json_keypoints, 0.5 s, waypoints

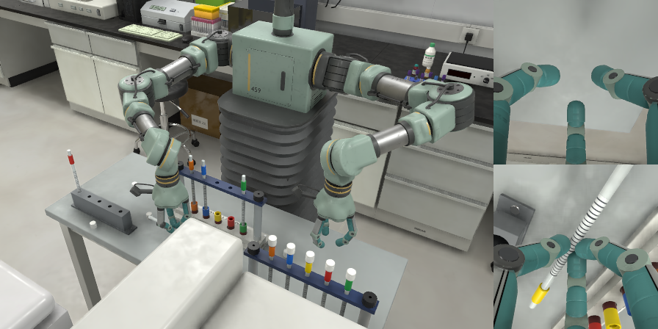R 564 -31 53, 0 3 -100, -100 3 0, 4, tips 0 -14 147, 6 4 146, -6 5 147. L 450 364 111, 1 0 -100, -78 -62 0, 33, tips 0 24 146, 21 -12 147, -22 -12 146. Base. Camera 1181 557 831, -71 -42 -57, -51 86 1
{"right": {"points": [564.3, -34.1, 172.6, 576.1, -31.2, 52.6, 552.4, -30.4, 52.6], "thumb": [0.0, -14.2, 147.0], "index": [6.3, 4.5, 146.3], "middle": [-6.0, 4.6, 146.6]}, "left": {"points": [449.7, 364.4, 231.1, 429.5, 347.7, 111.0, 471.4, 380.9, 111.2], "thumb": [0.0, 24.4, 146.1], "index": [21.1, -12.4, 146.7], "middle": [-22.1, -12.4, 146.4]}, "base": [0.0, 0.0, 0.000]}

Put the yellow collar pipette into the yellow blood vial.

{"right": {"points": [561.9, -71.1, 201.6, 572.5, -29.9, 88.9, 552.5, -29.3, 89.0], "thumb": [0.0, -8.2, 144.4], "index": [0.2, 0.4, 142.7], "middle": [0.1, -0.3, 143.0]}, "left": {"points": [469.5, 285.1, 333.2, 461.4, 278.3, 213.1, 478.9, 291.4, 213.2], "thumb": [0.0, 17.2, 144.0], "index": [10.8, -6.4, 143.4], "middle": [-12.8, -7.7, 143.1]}}
